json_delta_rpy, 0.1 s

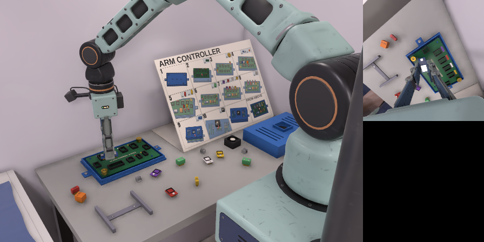R 614 105 73, 0 0 -100, 95 -32 0, 21. Base. Camera -210 448 598, 72 -52 -45, -59 -81 -1

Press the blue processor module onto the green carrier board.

{"arm": {"position": {"x": -1.3, "y": -3.7, "z": -3.1}, "rotation": {"roll": 0.0, "pitch": 0.2, "yaw": 4.7}, "grip": 0.00}}
